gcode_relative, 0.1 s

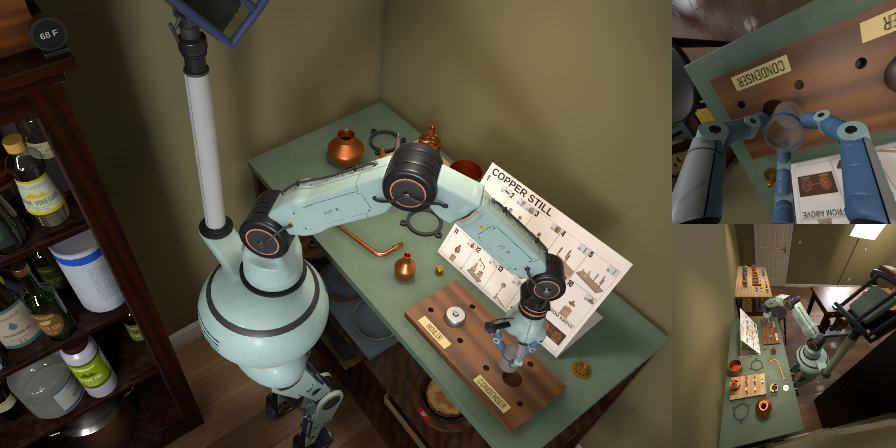R 324 -493 960, -13 -8 -99, 76 63 -16, 39, tips 0 -28 146, 25 14 146, -22 13 147. Base. Camera -386 -792 2157, 38 54 -75, 82 -57 0

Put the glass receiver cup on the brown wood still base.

G91 G1 X-1.4 Y-8.2 Z-3.5 A0.0 B0.0 C0.0 S23.9
